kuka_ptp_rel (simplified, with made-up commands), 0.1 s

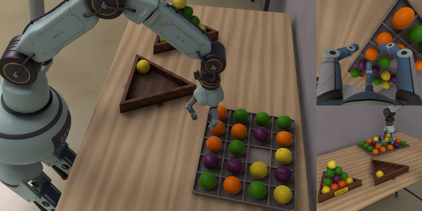R joints -8 35 86 -1 50 4, 540 84 108, 0 1 -100, 100 9 0, 56, tips 0 -36 146, 31 18 146, -31 18 146. Torso joints 263. Base. Camera 614 -895 1113, -17 69 -70, 97 24 0

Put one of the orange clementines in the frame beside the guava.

PTP_REL {A1 1.04, A2 2.07, A3 -2.81, A4 0.07, A5 0.92, A6 0.37}
GRIP(56.5)
